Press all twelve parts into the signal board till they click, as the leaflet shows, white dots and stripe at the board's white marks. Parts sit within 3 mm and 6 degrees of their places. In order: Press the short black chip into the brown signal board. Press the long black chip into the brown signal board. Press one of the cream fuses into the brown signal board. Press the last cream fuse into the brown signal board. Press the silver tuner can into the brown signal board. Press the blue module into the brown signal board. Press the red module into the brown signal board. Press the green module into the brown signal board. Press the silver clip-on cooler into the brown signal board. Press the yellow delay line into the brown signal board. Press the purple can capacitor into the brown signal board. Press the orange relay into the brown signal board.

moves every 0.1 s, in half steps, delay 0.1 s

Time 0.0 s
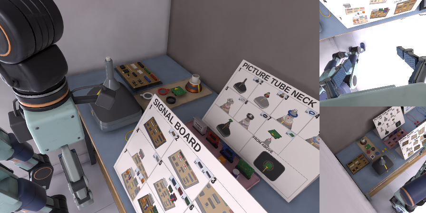C541 R464588307500600499554500416138e397467332

hold
B505498498
B517492495
B530486491
B537483488
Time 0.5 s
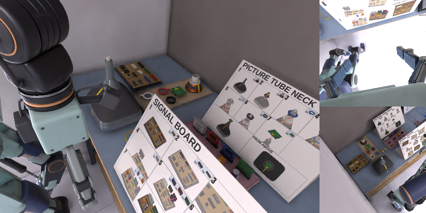C541 R470588306500600499553499415138e404467333

B535484488
B523490492
hold
hold
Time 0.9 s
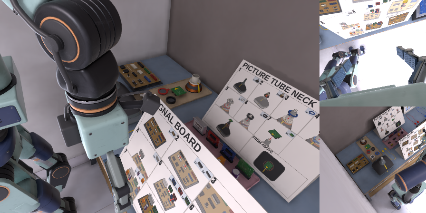C541 R481588306499600499550500414138e415467334

hold
hold
hold
hold
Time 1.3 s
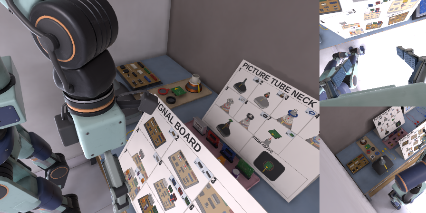C541 R480588306500600499551500414138e414467334

R504492506500504500460
R512480518500508500460
R529460542500520500460
R547446566500534500460
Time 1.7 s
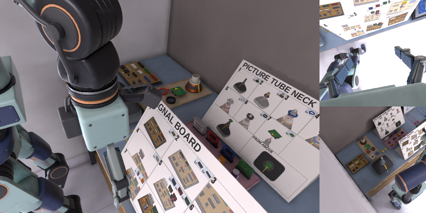C541 R483583310500600499543500410118e414465337

R561454589500546500460
R571470603500554500460
R575486609502556501460
R576496608502556501460
